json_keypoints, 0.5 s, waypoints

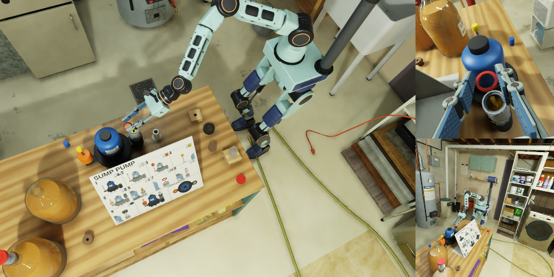R 840 54 217, 86 3 -52, 3 -100 -1, 37. Base. Camera 862 679 1388, -23 -34 -91, -91 41 8
{"arm": {"points": [737.4, 50.7, 279.2, 839.4, 82.4, 217.5, 841.0, 25.1, 217.2]}, "base": [0.0, 0.0, 0.000]}

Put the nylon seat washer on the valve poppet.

{"arm": {"points": [723.0, 46.7, 266.1, 825.1, 61.9, 204.2, 826.2, 41.9, 204.3]}, "base": [0.0, -0.1, 0.000]}
